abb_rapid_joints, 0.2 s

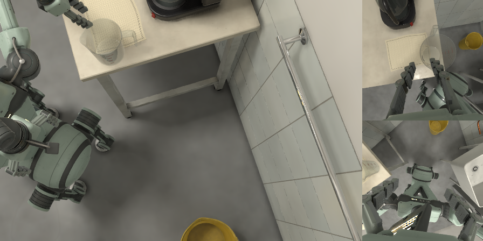R joints 152 11 -92 75 -31 112 -105, 332 34 343, 0 0 -100, 0 -100 0, 116. L joints 71 139 -16 130 131 -107 59, 184 421 195, 28 21 -94, 73 -68 7, 42. Torso joints 281. Camera 686 88 1286, -9 17 -98, 89 46 0
T_ROB_R: MoveAbsJ [152.2,11.1,-92.5,74.9,-30.7,111.7,-105.1], vmax, fine, tool0;
T_ROB_R: g_MoveTo 116.0;
T_ROB_L: MoveAbsJ [71.1,138.5,-15.6,130.2,130.6,-106.7,59.4], vmax, fine, tool0;
T_ROB_L: g_MoveTo 42.2;
Set_torso [281.0];

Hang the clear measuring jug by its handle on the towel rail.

T_ROB_R: MoveAbsJ [152.2,11.0,-92.5,74.9,-30.7,111.7,-105.1], vmax, fine, tool0;
T_ROB_L: MoveAbsJ [72.1,138.3,-17.3,131.2,129.6,-106.3,59.3], vmax, fine, tool0;
